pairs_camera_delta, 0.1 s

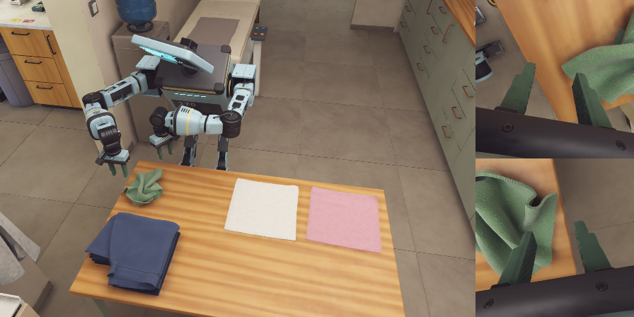R -524 65 1554, 0 77 64, -99 -11 13, 44. L -339 -19 1647, 1 78 63, -71 45 -55, 43. Base. Camera 2033, 0 -72 -69

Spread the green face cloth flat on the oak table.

R: position x=-3 y=+3 z=-2 rotation rx=+0.1 ry=-1.8 rz=-1.2 | L: position x=-4 y=-1 z=+2 rotation rx=+0.4 ry=+0.2 rz=+0.5 | base forward=+0 left=+0 turn_left=+0.0
